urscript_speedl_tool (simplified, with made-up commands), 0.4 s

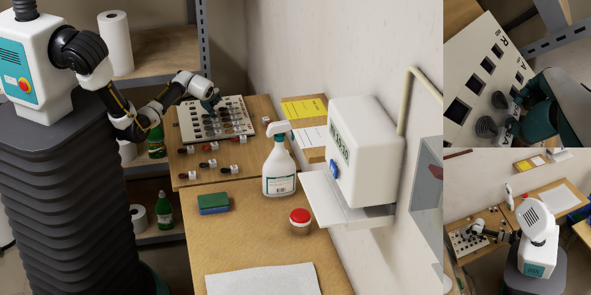R -92 1241 1961, 31 95 10, -15 -6 99, 11, tips 15 30 124, 15 67 125, 6 45 62, -10 42 56, -22 42 51. Base. Camera 2092, -3 58 81, 100 5 0

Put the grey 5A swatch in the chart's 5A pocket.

speedl(in_tool([-0.018, 0.032, -0.052, 0.00, 0.21, -0.01]), a=5)
rq_move(218)
set_thumb([0.000, -0.005, 0.000])
set_index([-0.001, -0.002, 0.000])
set_middle([0.000, -0.003, 0.008])
set_ring([0.000, -0.003, 0.005])
set_little([0.000, 0.000, 0.000])
set_base([0.000, 0.000, 0.000])
